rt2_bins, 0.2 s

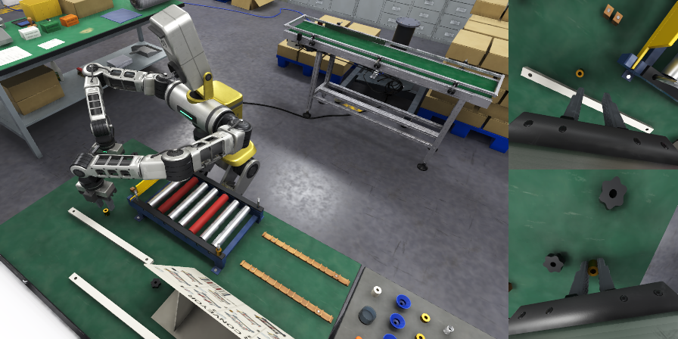R 370 -208 14, 0 0 -100, 54 -84 0, 17. L 519 30 93, -5 -2 -100, -46 89 1, 34. Base. Camera 698 854 997, -54 -45 -71, -68 73 5

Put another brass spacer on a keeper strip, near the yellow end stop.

0 128 128 128 128 128 128 255 136 108 118 130 122 119 177 128 128 128
